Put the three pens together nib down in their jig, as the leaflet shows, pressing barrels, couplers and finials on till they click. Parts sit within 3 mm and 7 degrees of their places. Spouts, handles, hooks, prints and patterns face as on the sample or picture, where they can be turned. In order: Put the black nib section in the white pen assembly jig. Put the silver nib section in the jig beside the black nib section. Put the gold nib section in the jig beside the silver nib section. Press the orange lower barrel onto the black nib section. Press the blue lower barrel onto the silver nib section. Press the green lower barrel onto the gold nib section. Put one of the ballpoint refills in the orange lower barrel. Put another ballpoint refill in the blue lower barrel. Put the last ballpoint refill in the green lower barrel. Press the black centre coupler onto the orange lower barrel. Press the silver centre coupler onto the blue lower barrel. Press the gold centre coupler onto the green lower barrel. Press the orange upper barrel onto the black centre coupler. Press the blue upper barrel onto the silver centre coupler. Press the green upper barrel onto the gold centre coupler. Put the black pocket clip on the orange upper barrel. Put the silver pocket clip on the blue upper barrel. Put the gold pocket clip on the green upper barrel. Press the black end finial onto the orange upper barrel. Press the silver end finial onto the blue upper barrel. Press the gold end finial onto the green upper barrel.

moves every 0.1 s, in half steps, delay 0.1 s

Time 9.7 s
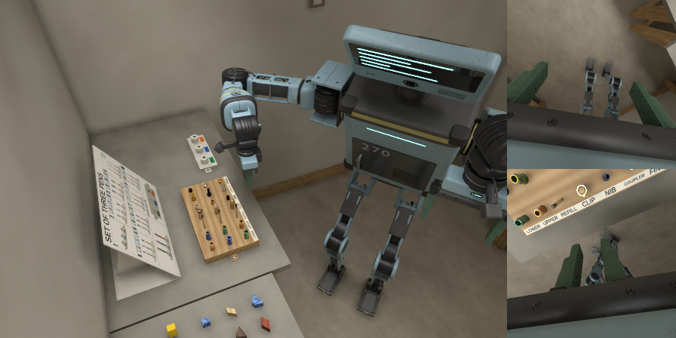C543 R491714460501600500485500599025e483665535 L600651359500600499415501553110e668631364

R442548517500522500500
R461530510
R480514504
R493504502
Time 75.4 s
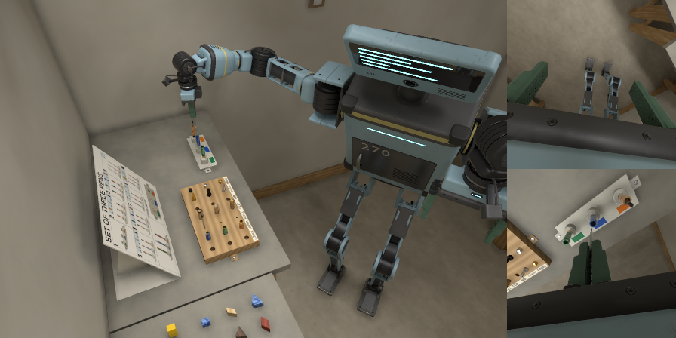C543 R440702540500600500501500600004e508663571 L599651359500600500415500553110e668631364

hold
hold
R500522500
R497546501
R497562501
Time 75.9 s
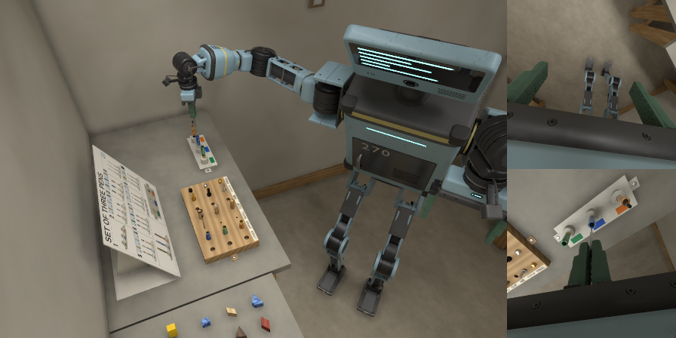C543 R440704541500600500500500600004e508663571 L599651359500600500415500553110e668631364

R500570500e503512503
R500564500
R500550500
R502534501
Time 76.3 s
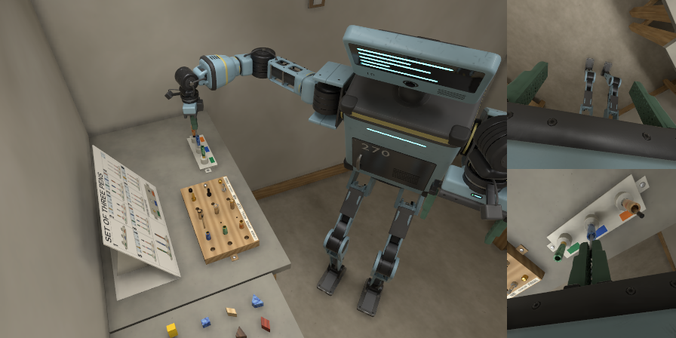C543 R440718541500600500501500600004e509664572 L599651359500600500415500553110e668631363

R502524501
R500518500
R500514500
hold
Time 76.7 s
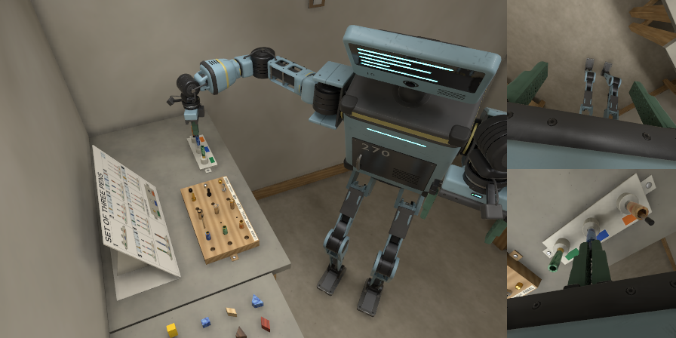C543 R440724541500600500501500600004e509664572 L599651359500600500415500553110e668631364

R500502500
hold
hold
R500500500500500500514
hold
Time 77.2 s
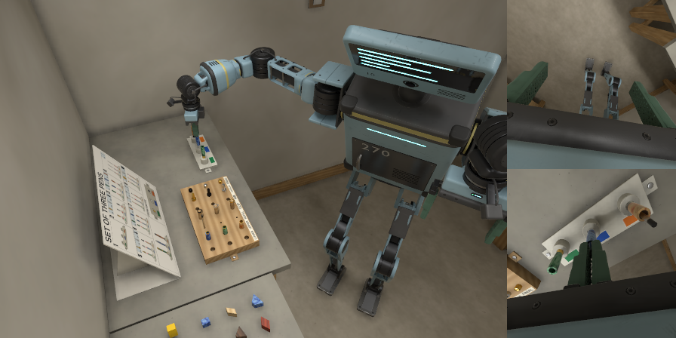C543 R440725541500600500501500600004e509664572 L599651359500600500415500553110e668631364

hold
hold
R500498500
R500490500
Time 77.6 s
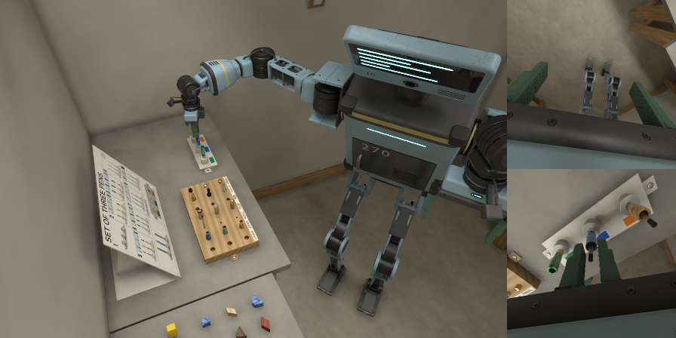C543 R440725541500600500501500600018e509664572 L599651359500600500415500553110e668631364

R500480500
R500470500
R500466494e500504500
R504470470
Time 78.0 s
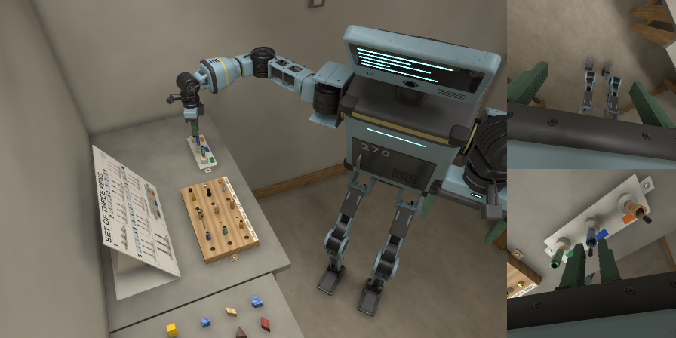C543 R440721541500600500501500600018e509664572 L599651359500600500415500553110e668631364

R508480442
R512492418
R516498400
R516502392e462506462
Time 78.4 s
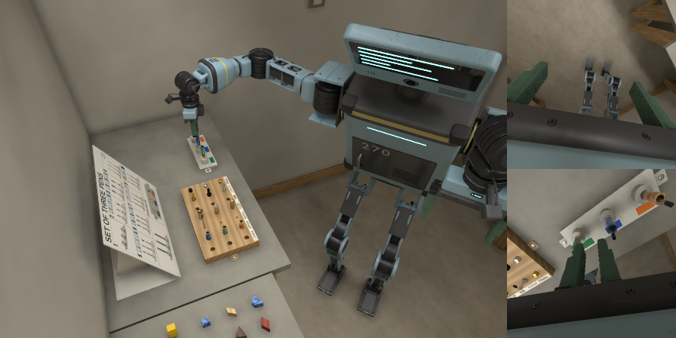C543 R441716529500600500501500600018e506664570 L599651359500600500415500553110e668631364

R516504392
R516504392
R516502392
R518502392
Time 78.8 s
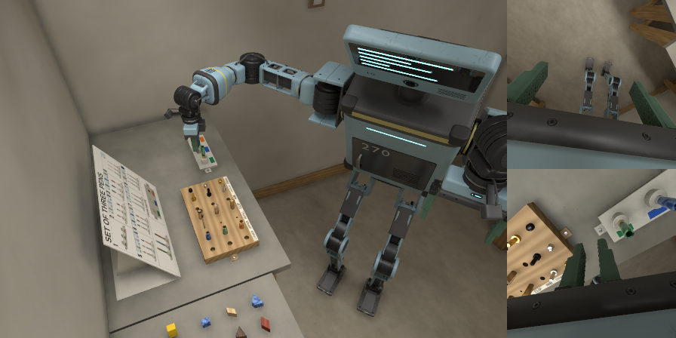C543 R445717506500600500501500600018e497664560 L599651359500600500415500553110e668631364

R517504394
R516504394
R516504392
R516504394
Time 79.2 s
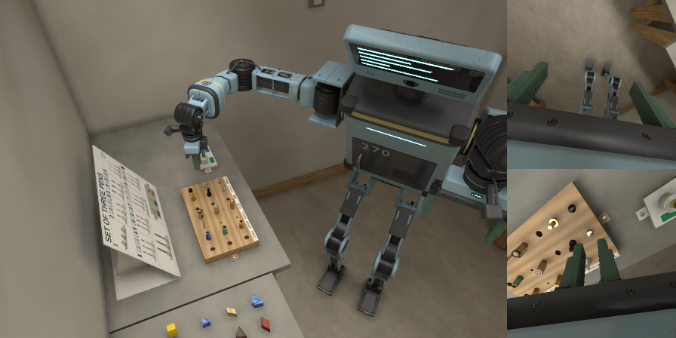C543 R448717482500600500501500600018e488664546 L599651359500600500415500553110e668631364

R516504394
R518504392
R517504394
R515506396e483498408
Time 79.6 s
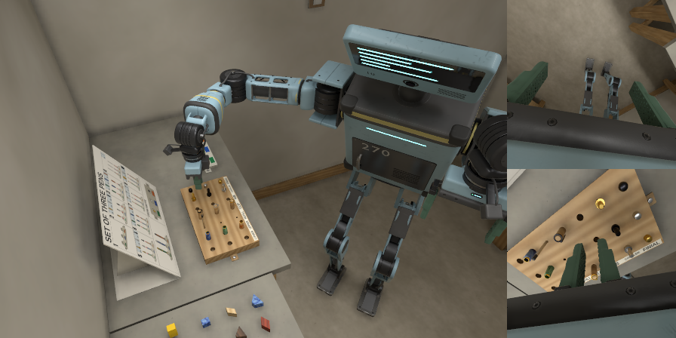C543 R452718458500600500501500600018e481665528 L599651359500600500415500553110e668631364

R514510399
R511514426
R508516456
R504512482
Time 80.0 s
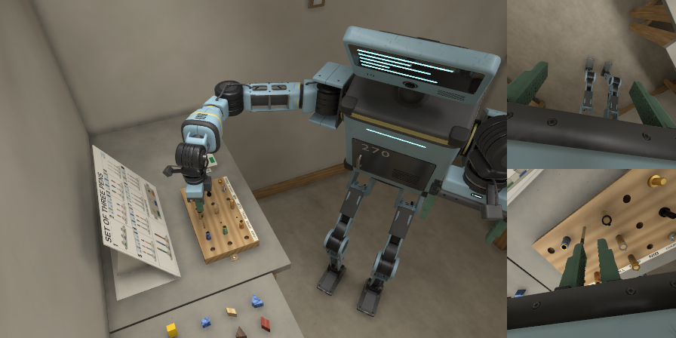C543 R454720437500600500501500600018e479665509 L599651359500600500415500553110e668631364

hold
hold
hold
hold
R498522499
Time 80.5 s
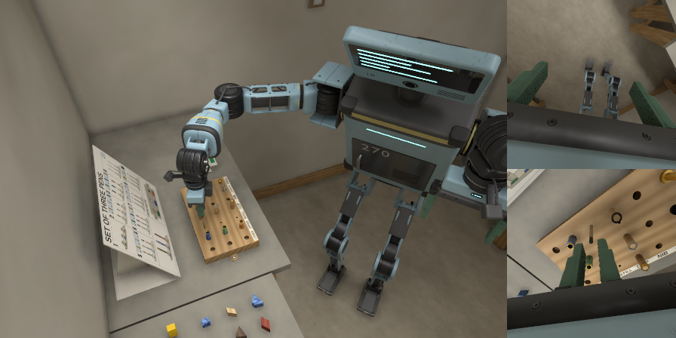C543 R455722435500600500501500600018e479666507 L599651359500600500415500553110e668631364

R496542499
R498542499
R498530499
R499514502
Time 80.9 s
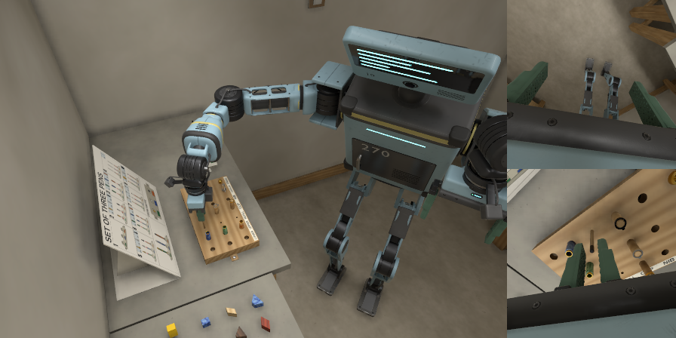C543 R454728435500600500501500600018e479668507 L599651359500600500415500553110e668631363

hold
R500500500
R500500500500500500482
hold
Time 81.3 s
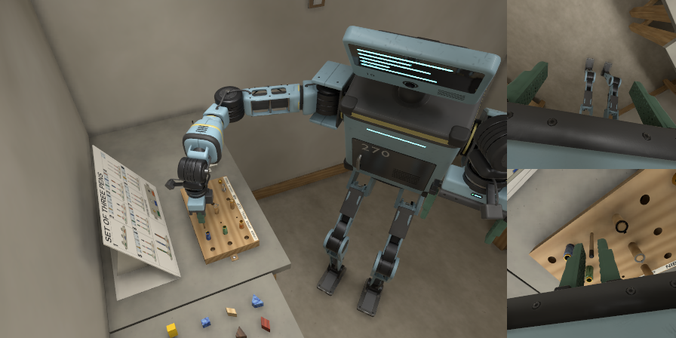C543 R454730435500600500501500600018e479669507 L599651359500600500415500553110e668631364

hold
hold
R500498500
R500490500
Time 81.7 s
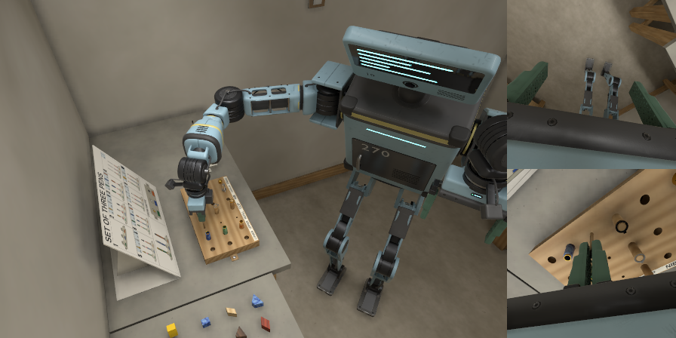C543 R454730435500600500501500600004e479669507 L599651359500600500415500553110e668631364

R500478500
R500466500
R499458502
R499438508
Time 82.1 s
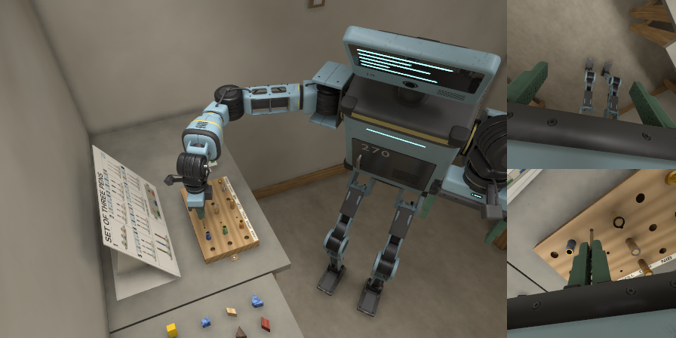C543 R454725435500600500501500600004e479667507 L599651359500600500415500553110e668631364

R497420522
R495420549
R493428573
R491444592
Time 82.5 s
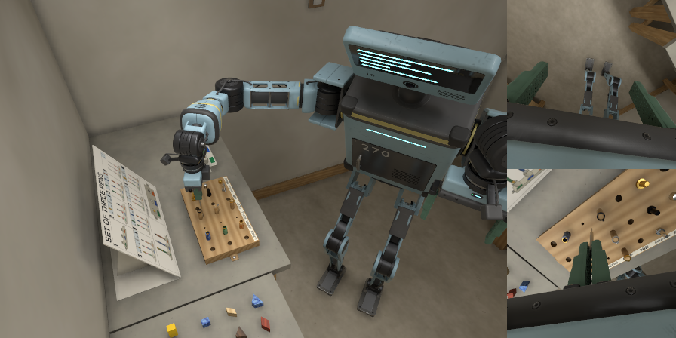C543 R454709443500600500500500600004e479663512 L599651359500600500415500553110e668631364

R489458604
R490474608
R490484608
R489490610
